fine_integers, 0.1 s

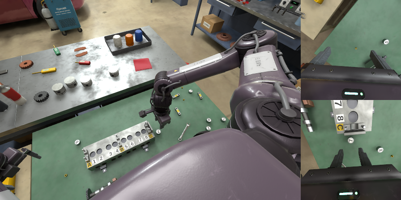R 349 -275 135, 0 0 -100, 98 -18 0, 42. L 479 305 182, 0 0 -100, 50 -87 0, 110. Base. Head -36 54. Camera 114 -44 790, 47 -35 -81, -59 -81 0
34940,-27461,13536,24083,20154,-53,4160,47909,30495,18242,30345,8062,-22,11000,0,0,0,-6283,9418

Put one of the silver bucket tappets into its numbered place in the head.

34962,-27463,9053,24074,20157,-28,4159,47951,30484,18218,30344,8061,-38,11000,-3,-2,0,-6281,9420
